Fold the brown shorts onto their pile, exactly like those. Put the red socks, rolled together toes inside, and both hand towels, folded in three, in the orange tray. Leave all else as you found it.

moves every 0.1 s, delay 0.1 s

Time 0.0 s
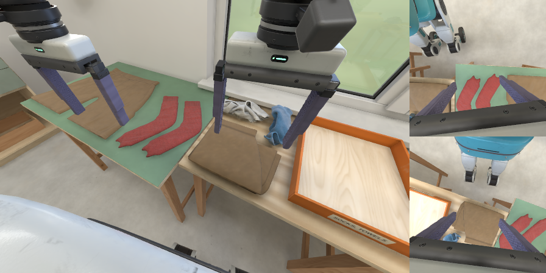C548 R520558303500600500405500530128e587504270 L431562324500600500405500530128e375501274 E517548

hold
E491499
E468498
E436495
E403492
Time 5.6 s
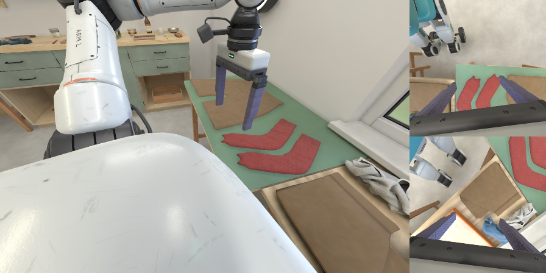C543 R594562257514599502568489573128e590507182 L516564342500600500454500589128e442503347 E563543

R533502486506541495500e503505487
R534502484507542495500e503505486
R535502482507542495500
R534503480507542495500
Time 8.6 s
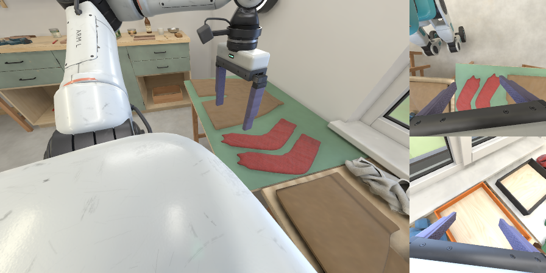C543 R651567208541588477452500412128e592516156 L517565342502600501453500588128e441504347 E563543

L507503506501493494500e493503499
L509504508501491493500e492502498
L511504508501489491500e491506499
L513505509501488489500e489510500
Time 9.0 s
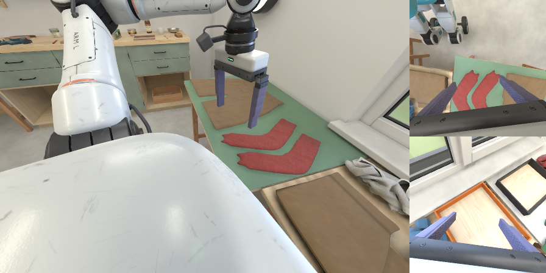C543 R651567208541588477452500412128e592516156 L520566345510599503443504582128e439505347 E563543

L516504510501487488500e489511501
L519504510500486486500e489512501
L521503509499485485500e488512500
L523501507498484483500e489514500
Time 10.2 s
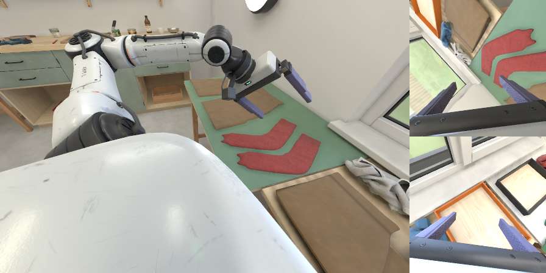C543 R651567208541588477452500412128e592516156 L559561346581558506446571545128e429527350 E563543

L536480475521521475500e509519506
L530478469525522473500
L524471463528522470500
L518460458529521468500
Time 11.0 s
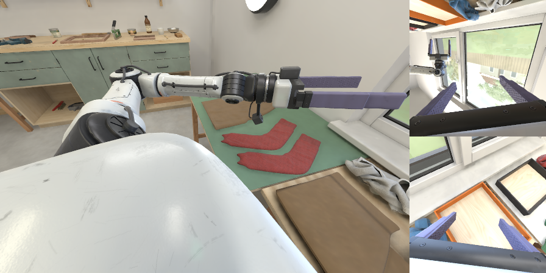C543 R651567208541588477452500412128e592516156 L578529315590481462540508591128e442547355 E563543

L485472442535517464500
L481487439536518466500
L479502439537519468500
L478517443538520470500e539498502
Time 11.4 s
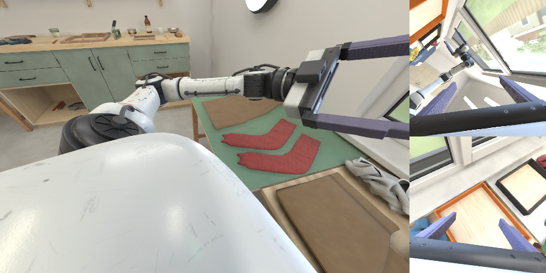C543 R651567208541588477452500412128e592516156 L571519288560471425547438563128e457553357 E563543

L478531450538520472500e537493501
L480542458538520474500e537490499
L484550469538520476500e535486498
L488554482537520479500e535483496
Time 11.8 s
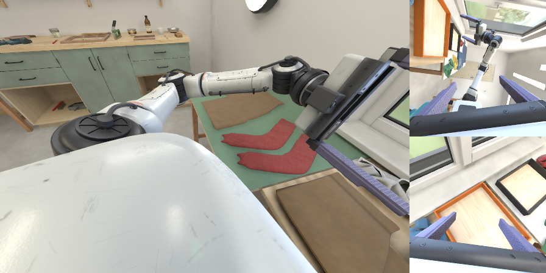C543 R651567208541588477452500412128e591516156 L561537266523510403517402494128e478550357 E563543

L492555495537519482500e532480495
L496553507537518485500
L500549517536517487500
L504543525534516489500
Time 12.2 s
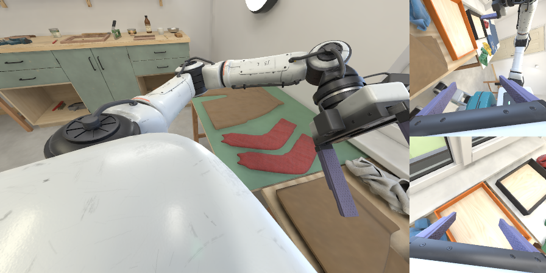C543 R651567208541588477452499412128e592516156 L559558267506553415488416447128e488543356 E563543

L507535532533514492500
L508526536531512493500
L509518538529511495500
L509512538527509496500
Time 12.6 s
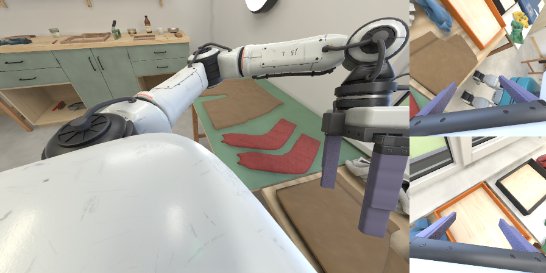C543 R651567208541588477452500412128e591516156 L562572282500586449465452419128e498534352 E563543

L509506536524507497500
L508501533521506498500
L507498529519505499500
L506496525516503499500
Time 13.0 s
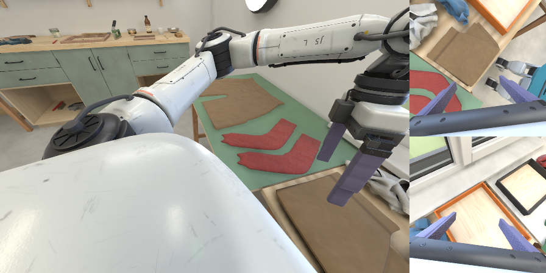C543 R651567208541588477452500412128e592516156 L566574297499598482455484412128e503526348 E563543

L504495520512502499500
L503496514508502499500
L502498508505501500500
L501499504
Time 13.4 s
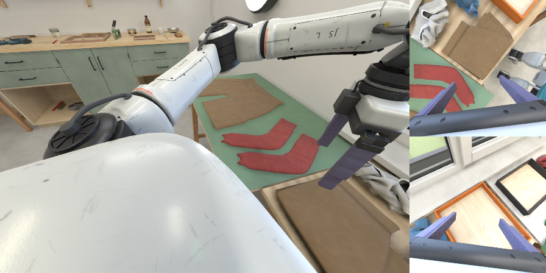C543 R651567208541588477452500412128e592516156 L567572305500600499451499413128e505522346 E563543

hold
hold
hold
E492500
E473500
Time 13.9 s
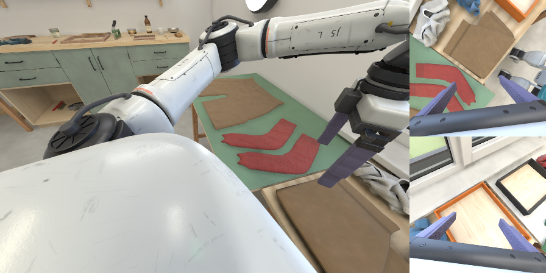C543 R651567208541588477452500412128e591516156 L567572306500600500451500413128e506521345 E563543

E444500
E413500
E384500
E363500
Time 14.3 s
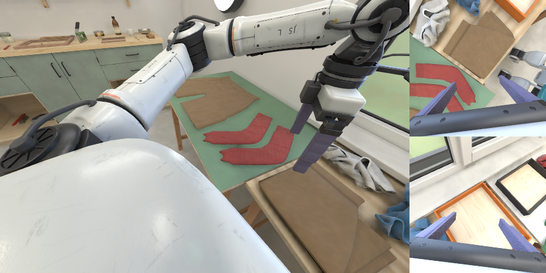C543 R652567239545588486470500405128e604516176 L551572318500600500470500405128e483521345 E551543

E349500
E345500
E350500
E365500
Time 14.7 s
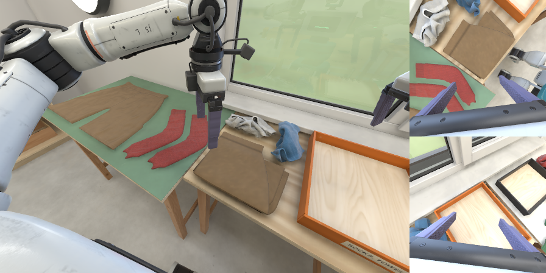C543 R608567339543588518540500408128e613516261 L480572332500600500540500408128e411521308 E510543

E387500
E416500
E450500
hold
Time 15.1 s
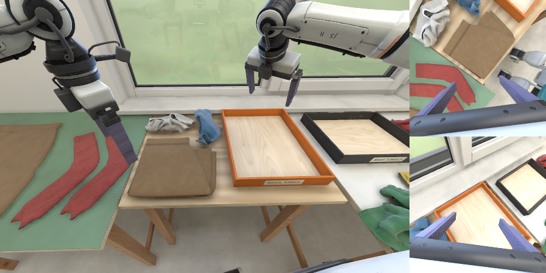C543 R545567378530588536578500437128e586516311 L434572313500600500578500437128e385521259 E483543

hold
hold
hold
hold
hold
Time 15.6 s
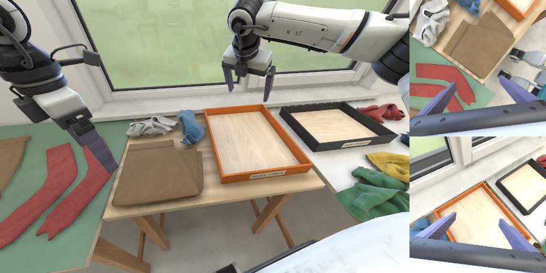C543 R537567381528588538581500441128e582516316 L430572310500600500581500441128e383521253 E480543

hold
B500500503
B500500509
B500500517
B500500524
R499500500 B500500530
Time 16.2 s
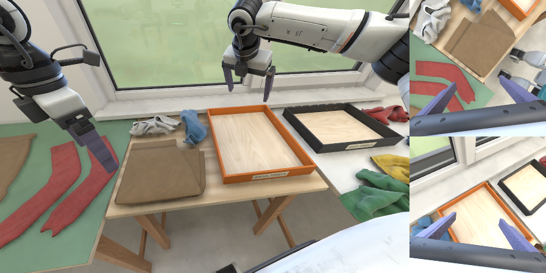C543 R537567381528588538581500441128e582516315 L430572310500600500581500441128e383521253 E480543

B500500536
R499500500 L499500499 B500500543
B500500549
B500500555
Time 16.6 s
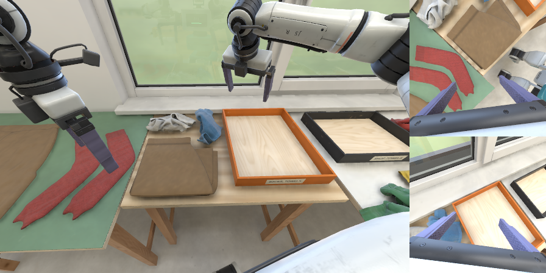C543 R537567381528588538581500441128e581516316 L430572310500600500581500441128e383521253 E480543

B500500560
R499500500 B500500564
B500500568
B500500572
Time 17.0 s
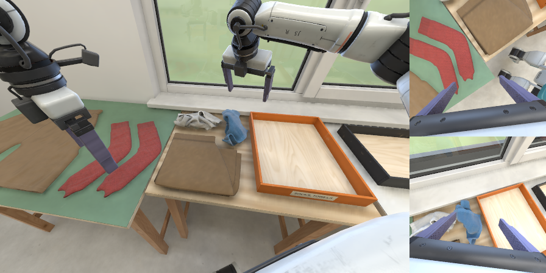C543 R537567381528588538581499441128e581516316 L430572310500600500581500441128e383521253 E480543

B500500576
B500500578
B500500580
B500500581
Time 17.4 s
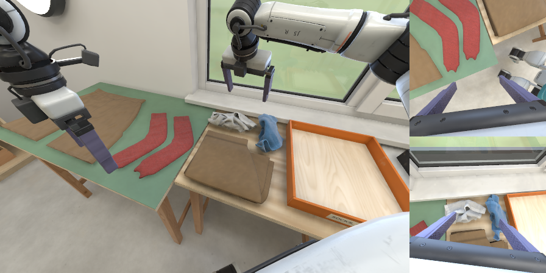C543 R537567381528588538581499441128e578516318 L430572310501600500581500441128e382521249 E480543

B500500582
B500500582
B500500582
B500500581
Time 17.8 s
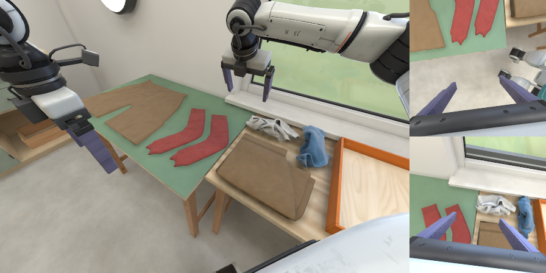C543 R537567381528588537581499441128e581516316 L430572310501600500581499441128e383521253 E480543

B500500579
B500500576
B500500574
B500500571
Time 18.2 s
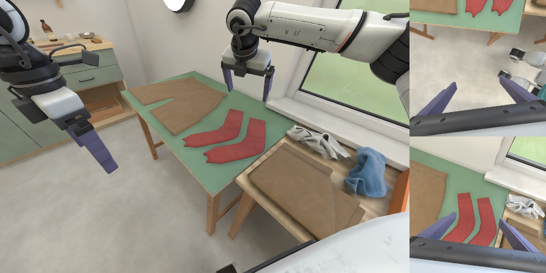C543 R537567381528588538581499441128e581516316 L430572310501600500581499441128e383521253 E480543

B500500567
B500500562
B500500557
B500500552
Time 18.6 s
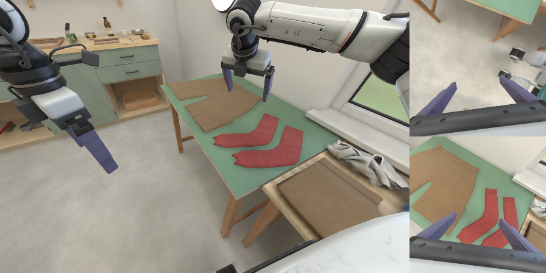C543 R537567381528588538581499441128e581516316 L430572310501600500581499441128e383522253 E480543

R501500500 B500500546
B500500540
B500500534
B500500527
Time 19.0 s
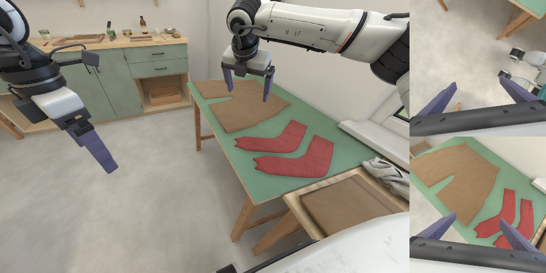C543 R537567381528588538581499441128e581516316 L430572310501600500581499441128e383522253 E480543

R501500500 B500500520
L501500501 B500500513
R501500500 B500500506
B503500501
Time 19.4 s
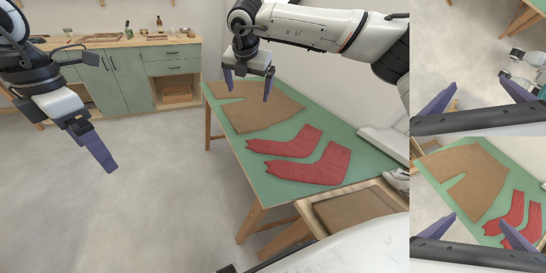C543 R537567381528588538581499441128e582516316 L430572310501600500581499441128e383521253 E480543

B510500500
B520500500
L500501501 B529500501
R500501501 B537500501
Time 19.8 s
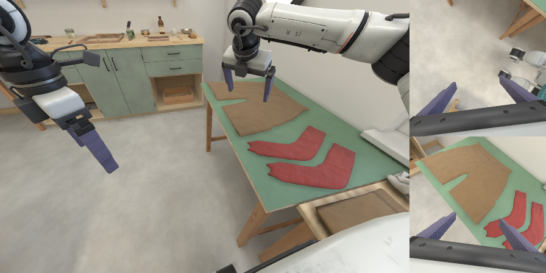C543 R537567381528588538581500441128e582516316 L430572310500600500581500441128e383522254 E480543

B545500501
B551500501
B557500501
B561500501
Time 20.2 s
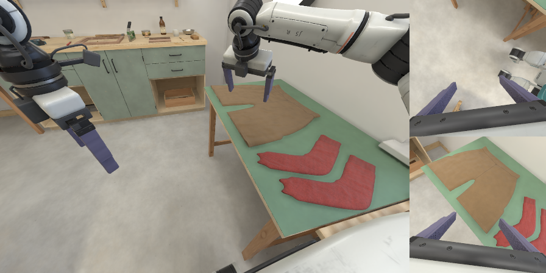C543 R537567381528588538581500441128e581516319 L430572310500600500581500441128e382521257 E480543

B565500501
B567500501
B568500501
B567500501
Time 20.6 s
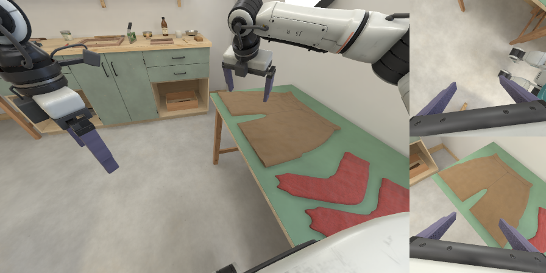C543 R537567381528588538581500441128e580516319 L430572310500600500581500441128e382521257 E480543

B565500501
B563500501
B559500501
B553500501
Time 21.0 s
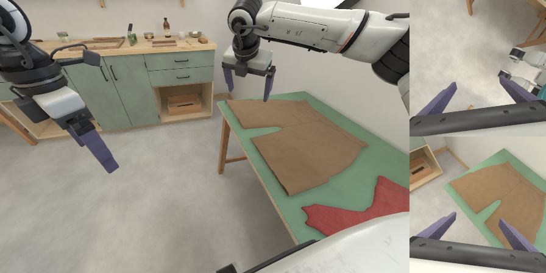C543 R537567381528588538581500441128e582516315 L430572310500600500581499441128e383521253 E480543

B547500501
B540500501
B532500501
B523500500
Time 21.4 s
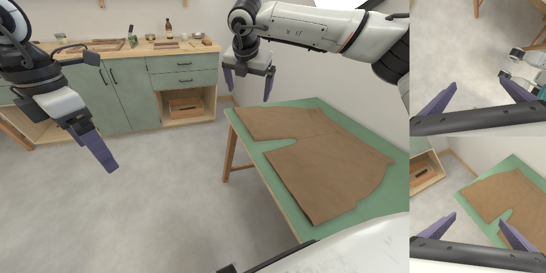C543 R537567381528588538581499441128e582516315 L430572310500600500581499441128e383521253 E480543

B514500500
B506500499
B506500494
B513500483
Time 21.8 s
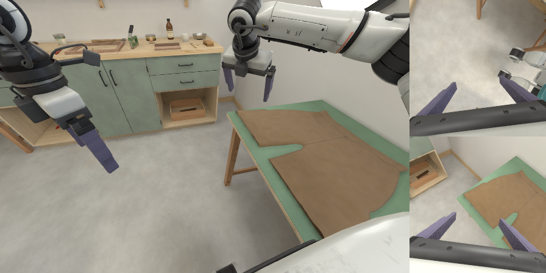C543 R537567381528588538581499441128e582516316 L430572310500600500581499441128e383521254 E480543

B524500470
R501502502 L500501502 B533499458
B541498448
R502501500 L501500501 B548497440
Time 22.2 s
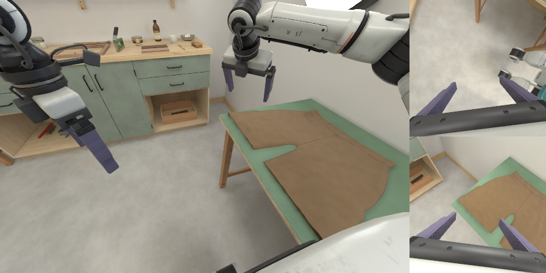C543 R538567381528588538581500441128e583516316 L430572310500600500581500441128e384521259 E480543

B554497433
R501501501500501500500 B557497429
R500500500 B558496426
L501500500 B558496425
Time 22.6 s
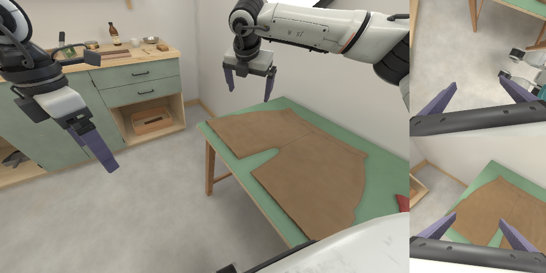C543 R538567381528588538581500441128e582516315 L430572310500600500581499441128e384521254 E480543

R501500500 B557496427
B555496431
B550497436
R500500500 B544497444
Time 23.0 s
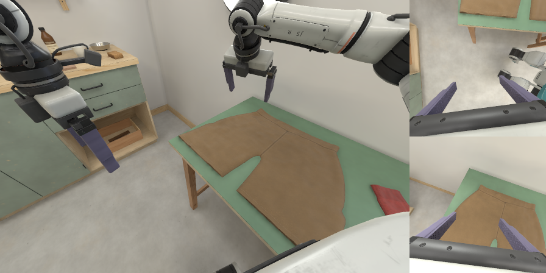C543 R538567381528588538581500441128e584516316 L431572310500600499581499441128e384521259 E480543

B537498453
R499499499 B528499464
L499499499 B519500475
R499499499 L499499498 B509500488
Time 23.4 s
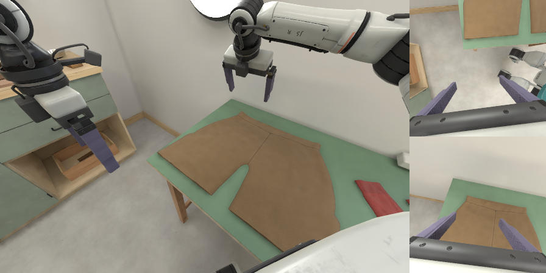C543 R538567381528588538581500441128e582516315 L431572310500600499581499441128e384521253 E480543

R498499500500499500500
hold
hold
hold
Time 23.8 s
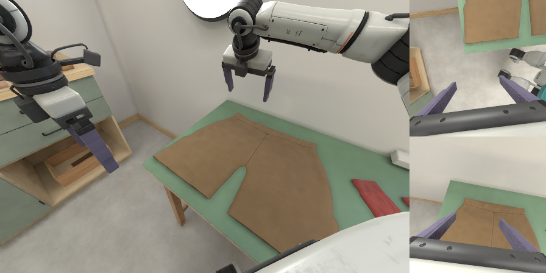C543 R537567381528588538581500442128e582516316 L430572310500600500581500441128e383521254 E480543

hold
hold
R500502505500500500494 L504501508500500500494
R500504512500500500483 L509502517500500500483
R501508518 L513504524
